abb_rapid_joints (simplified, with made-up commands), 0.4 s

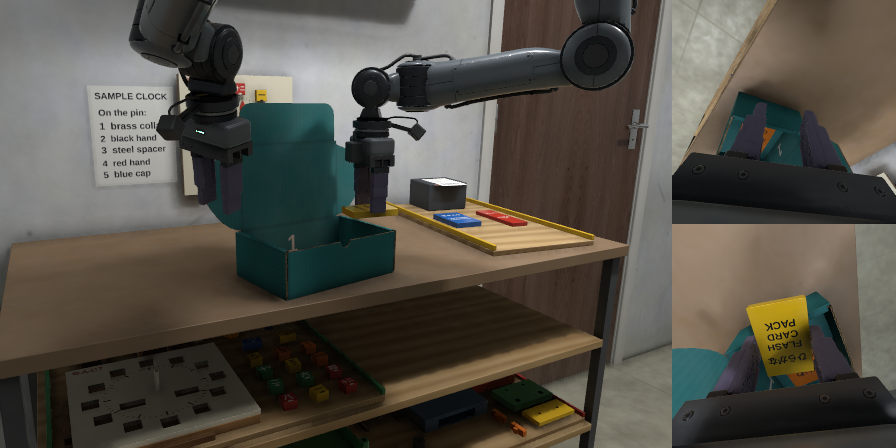R joints -8 6 -33 98 -18 -88 -32, 303 -51 121, 0 0 -100, -99 13 0, 57. L joints -41 18 6 124 -47 -60 -8, 226 259 166, 23 -10 -97, 88 45 16, 40. Torso joints 673. Base. Camera -531 490 314, 85 -48 -23, -49 -87 1
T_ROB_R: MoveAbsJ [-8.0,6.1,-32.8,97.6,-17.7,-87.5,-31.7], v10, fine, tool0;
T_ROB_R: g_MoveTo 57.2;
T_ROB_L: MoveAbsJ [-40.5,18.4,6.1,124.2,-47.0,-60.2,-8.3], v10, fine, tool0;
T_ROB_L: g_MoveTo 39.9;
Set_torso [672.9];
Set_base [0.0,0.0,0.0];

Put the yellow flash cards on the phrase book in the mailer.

T_ROB_R: MoveAbsJ [1.0,0.5,-45.5,86.7,-20.3,-86.8,-33.3], v300, fine, tool0;
T_ROB_R: g_MoveTo 51.2;
T_ROB_L: MoveAbsJ [-40.5,18.3,6.1,124.2,-47.2,-60.2,-8.3], v10, fine, tool0;
Set_base [-0.1,-0.1,0.0];
